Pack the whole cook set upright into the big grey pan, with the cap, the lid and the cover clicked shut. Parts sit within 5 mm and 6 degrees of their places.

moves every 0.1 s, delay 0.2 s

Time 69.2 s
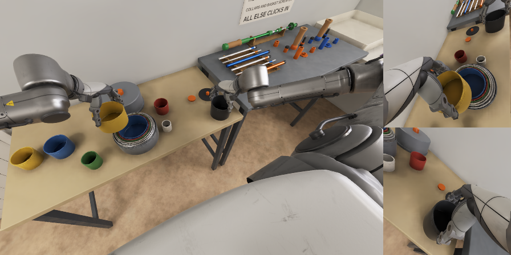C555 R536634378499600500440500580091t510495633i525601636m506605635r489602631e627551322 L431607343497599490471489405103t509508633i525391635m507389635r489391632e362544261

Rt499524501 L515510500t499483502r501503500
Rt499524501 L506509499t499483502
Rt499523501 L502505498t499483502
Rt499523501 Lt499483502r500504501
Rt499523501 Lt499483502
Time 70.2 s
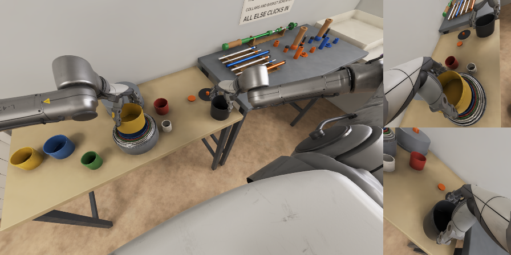C555 R536635378499600500440500580091t510495633i525601636m507605635r489602631e626551322 L444612345496599487468486406103t509508633i525391635m507389635r489391631e369548270

Rt498523501 L500506500t498483502r500504501
Rt498523501 L500504500t498483502
Rt498523501 L500504500502500499500t498483502
Rt498523501 L499505498504500499500t498483502
Rt498523501 L498505496506500498500t498483502r501503500
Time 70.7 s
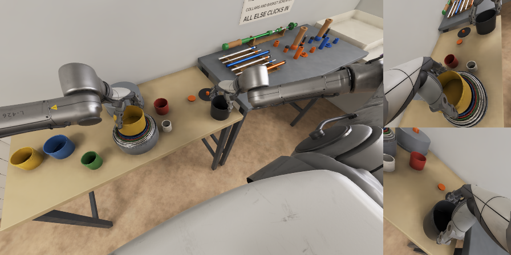C555 R536635378499600500440500580091t510495633i525601636m507605635r489602631e626551322 L444616345495599488468487406103t509509633i525391635m507389635r489391631e369552271

Rt498523501 L498506494507500498500t498483502
Rt498523501 L499509494506500498500t498483502
Rt498523501 L499513495505500498500t498483502r501504501
Rt498523501 L499516496t498483502
Rt498523501 L500517498t498483502
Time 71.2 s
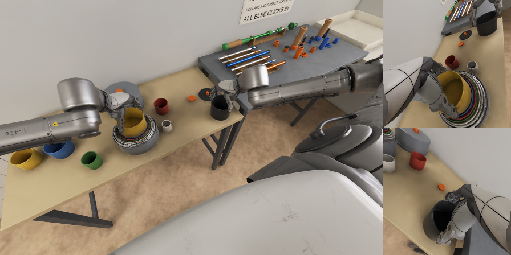C555 R536635378499600500440500580091t510495633i525601636m507605635r489602631e626551322 L443620344498600498468498405103t509509633i525391635m507389635r489391631e367560265

Rt498523501 L500515499t498483502
Rt497523501 L500508499t498483502r500503501
Rt497523501i498489501 L500502498t498483502
Rt497523501r501494501 Lt498483502i498511503
Rt497523501 Lt498483502r501502500
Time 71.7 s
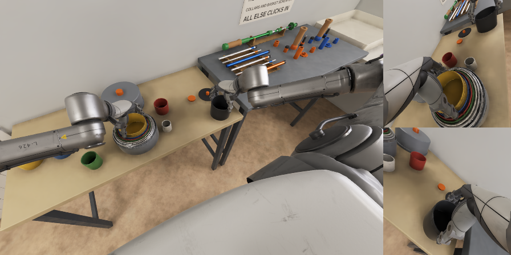C555 R536635378499600500440500580091t510495633i525601636m507605635r489602631e626551322 L443628344499600500468500405103t509509633i525391635m507389635r489391631e367567263

R500498499t497523501i499489501r501495501 Lt499488502i499508502m500506501
R500494499t497523501 Lt500497500i500503500m500502500r500501500
R498489498t497523501r501496500 Lt500501500i500501500m500499500r500500501
R491482495t497523501 Li500499500r500499500
R483477492500499499500t497523501 Lr500499500
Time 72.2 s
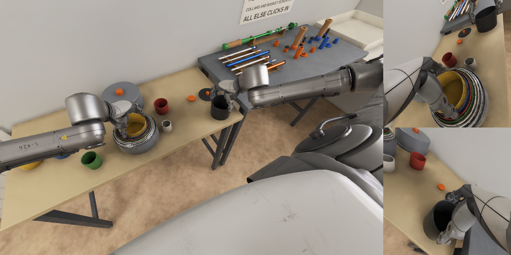C555 R536634378500600500440500580091t510496633i525601636m507605635r489602632e626550322 L443628344499600500468500405104t509509633i525390635m507388636r489391631e367567263

R471476489500497499500t497523501 L499499499t500500501i500499500m500499499r500498500
R461478485499495499500t497523501r501495500 Lt500502500i500498500m500496498r500496499
R455479483499493498500t497523501 Lt499506497i500494497m500493496r500493497
R452480481499491498500t497523501 L500497499t499505497
R451482481499489498500t497523501 L499490498t500502498i500495497m500498498
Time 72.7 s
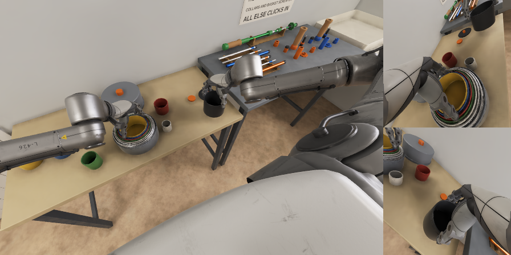C555 R524623374501600499437501578091t510496633i525601636m507605635r489602631e622550327 L443628344499600500468500405104t509512632i525387635m507386635r489388632e367567263

R451483481498489498500t497523501e462512530 L494484497t500499500i500494497m500501501e494484498
R451484481498489498500t496523501e458510530 L480487494500498500500r500499500
R450484481498488498500t496523501m501493500e454509529 L465493491500496500500
R450486480498488498500t496523501e453509526 L454498489500493499500t500500499
R449486480499488499500t496523501e449505524 L449501488500490499500
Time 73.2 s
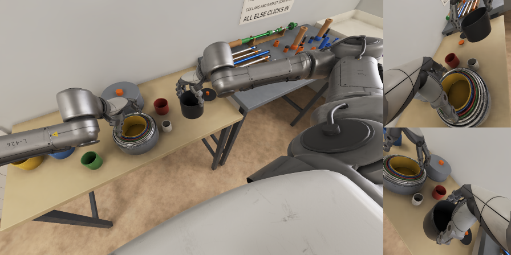C555 R498614364505600497423506564091t510496633i525601636m507605635r489602631e603558343 L439623343499600501469500405104t508515631i525386634m507382632r489382629e364562261

R450488481499488499500t496523501m500493500 L449503487500489500500
R451489481499488498500t496523501 L449503487500488500500
R451489481498489498500t496523501 L449503488500488500500
R450491480498489498500t496523501 L448504488500488500500
R451493481499490499500t496523501 L448505489500487500500e492493473
